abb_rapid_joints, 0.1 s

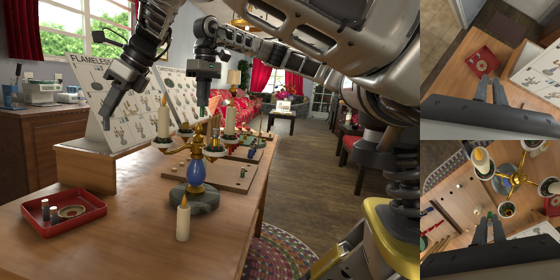R joints 108 30 -93 86 -74 98 -108, 474 -126 271, -1 0 -100, 26 97 -1, 13. L joints 117 19 -116 78 -91 72 78, 603 128 254, 47 17 -87, 35 -94 0, 13. Torso joints 380. Base. Camera 186 566 340, 34 -91 -24, -93 -36 7
T_ROB_R: MoveAbsJ [108.5,29.9,-93.0,86.4,-73.9,97.6,-107.9], vmax, fine, tool0;
T_ROB_R: g_MoveTo 12.8;
T_ROB_L: MoveAbsJ [116.5,18.9,-116.1,77.8,-91.3,72.2,78.1], vmax, fine, tool0;
T_ROB_L: g_MoveTo 12.7;
Set_torso [380.5];
Set_base [0.0,0.0,0.0];

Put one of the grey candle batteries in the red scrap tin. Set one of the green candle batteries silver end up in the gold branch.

T_ROB_R: MoveAbsJ [107.4,22.4,-93.0,77.2,-74.9,97.2,-109.6], vmax, fine, tool0;
T_ROB_R: g_MoveTo 0.0;
T_ROB_L: MoveAbsJ [112.4,21.1,-119.0,78.4,-95.2,67.0,78.9], vmax, fine, tool0;
T_ROB_L: g_MoveTo 0.0;
Set_base [0.1,0.0,0.0];
